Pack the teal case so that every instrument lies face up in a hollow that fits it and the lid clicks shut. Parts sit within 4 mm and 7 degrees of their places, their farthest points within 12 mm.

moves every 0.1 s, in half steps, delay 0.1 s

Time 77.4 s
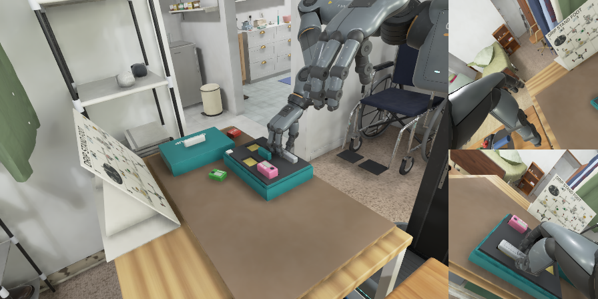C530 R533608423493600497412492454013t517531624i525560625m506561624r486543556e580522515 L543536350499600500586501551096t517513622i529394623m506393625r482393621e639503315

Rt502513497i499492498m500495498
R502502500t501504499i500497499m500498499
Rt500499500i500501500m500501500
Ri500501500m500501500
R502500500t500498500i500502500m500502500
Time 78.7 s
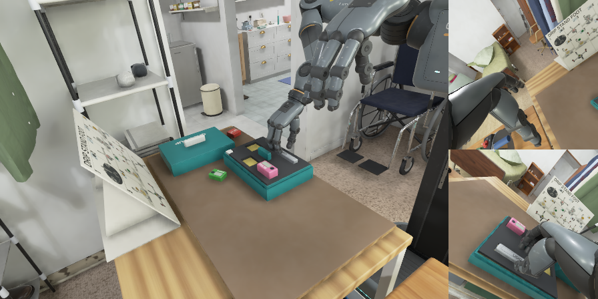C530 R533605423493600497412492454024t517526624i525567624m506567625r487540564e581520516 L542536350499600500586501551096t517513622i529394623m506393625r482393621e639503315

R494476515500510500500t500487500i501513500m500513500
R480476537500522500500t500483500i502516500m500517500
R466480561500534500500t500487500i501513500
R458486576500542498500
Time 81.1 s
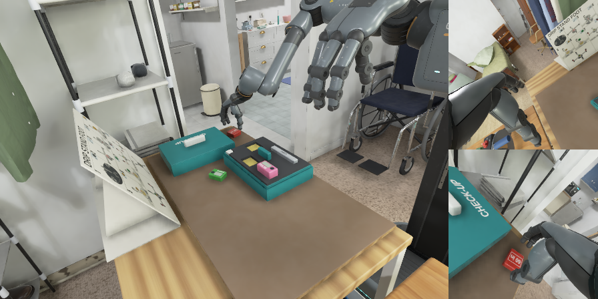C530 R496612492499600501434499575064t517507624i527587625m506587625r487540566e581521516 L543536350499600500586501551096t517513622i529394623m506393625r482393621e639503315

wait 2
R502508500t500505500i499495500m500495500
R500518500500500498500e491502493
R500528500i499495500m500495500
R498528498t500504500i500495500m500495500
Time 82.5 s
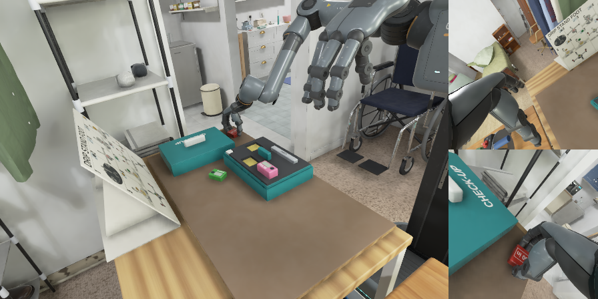C530 R496620492499600501434499575042t517515624i526574625m506573625r487540566e578524514 L543536350499600500586501551096t517513622i529394623m506393625r482393621e639503315

R500498500t501518497i500494499m500493498
R502484500i500493499m500493498r500500497
R502466498t501517497i499491498m500491497r500500497
R504450490500502500500r500500497
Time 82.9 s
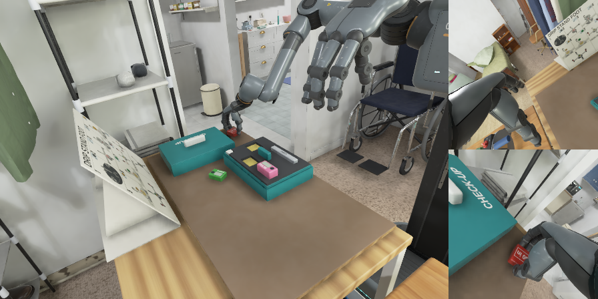C530 R496618492499600501434499575039t516518623i526574625m506573625r487540563e579523515 L542536350499600500586501551096t517513622i529394623m506393625r482393621e639503315

R508442477r500500497
R512444459500504498500
R517454442500508498500m500492498r500501497
R522468424500510500500
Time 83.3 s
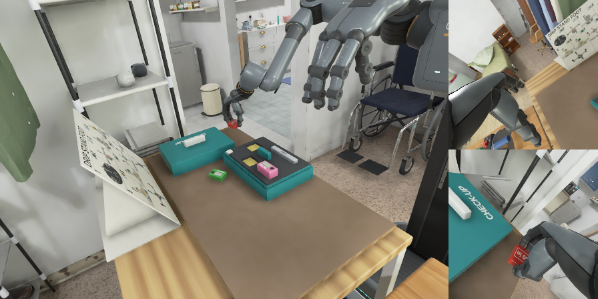C530 R498605483500600501437499578039t516518623i526573624m506573624r487540560e580520515 L543536350499600500586501551096t517513622i529394623m506393625r482393621e639503315

R527480415502510500500
R531490408500510500500r500501498
R531498406500510500500
R529500405500510500500e456520455
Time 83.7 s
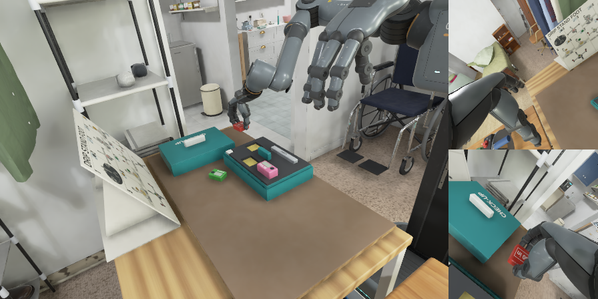C530 R505602464499600501443499582039t516518623i526573624m506573624r487542557e574523510 L543536350499600500586501551096t517513622i529394623m506393625r482393621e639503315

R528504411500510500500
R525504419500510500500
R523506429500508498500
R516506448500506500500
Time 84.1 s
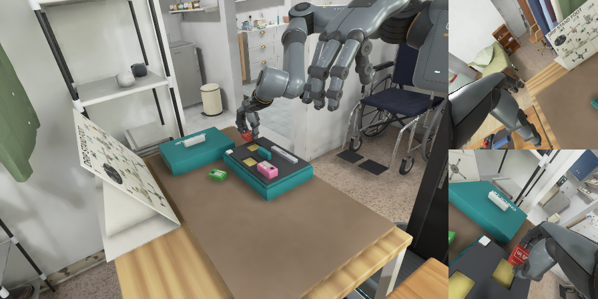C530 R510603447499600501449499586039t516518623i526573624m506573624r487542556e567527502 L542536350499600500586501551096t517513622i529394623m506393625r482393621e639503315

R511508467500504500500
R506506485
R501502496
hold
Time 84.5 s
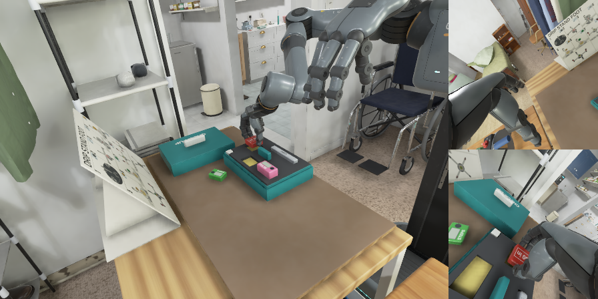C530 R512605441499600501451499587039t516518623i526573624m506573624r487542556e564530496 L542536350499600500586501551096t517513622i529394623m506393625r482393621e639503315

hold
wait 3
R502502502
R499504504498498500500
R500508502
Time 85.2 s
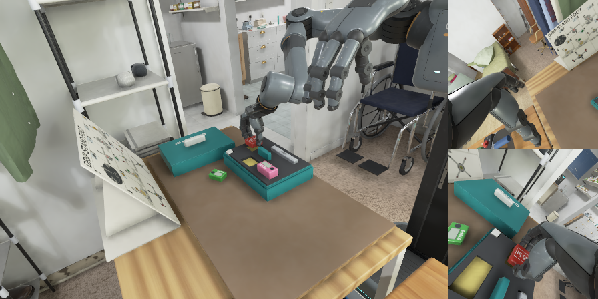C530 R512605441500600501450499587039t516518623i526573624m506573624r487542556e564530497 L542536350499600500586501551096t517513622i529394623m506393625r482393621e639503315

R500510502
R500512500
R500512500
hold
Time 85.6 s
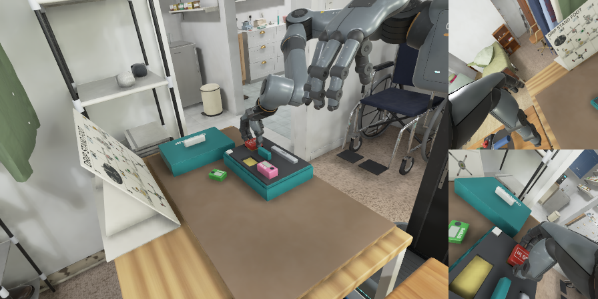C530 R512608442500600500450500587039t516518623i526573624m506573624r487542556e564531497 L542536350499600500586501551096t517513622i529394623m506393625r482393621e639503315

R502502500
hold
hold
R500500498t502513498i500494499m500494499r500501500
R500502498t501504500i500498500m500498500
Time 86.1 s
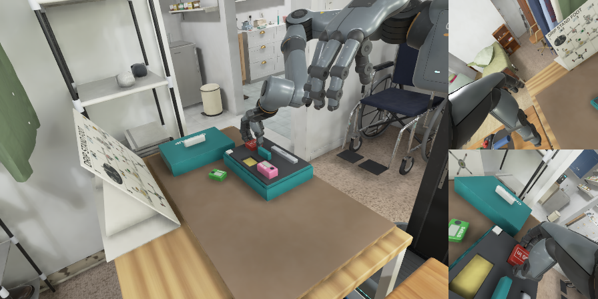C530 R512608442500600500450500587039t516518623i526573624m506573624r487542556e564531497 L543536350499600500586501551096t517513622i529394623m506393625r482393621e639503315

R500500498t500499500i500501500m500501500r500499500
R502498498t500499500i500501500r500499500
R502488498t500498500i500502500m500502500
R500476500t500498500i500502500m500502500
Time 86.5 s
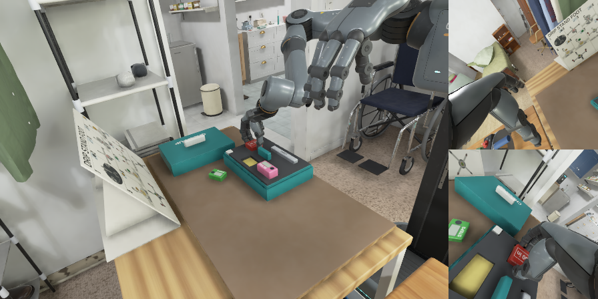C530 R512608441500600500450500587043t517516624i526575625m506575625r487542556e564531497 L542536350499600500586501551096t517513622i529394623m506393625r482393621e639503315

R500480500t500496500i500503500m500503500
Rt500498500i500503500m500504500r500500503
Rr500499505
Rt500501500r500499505
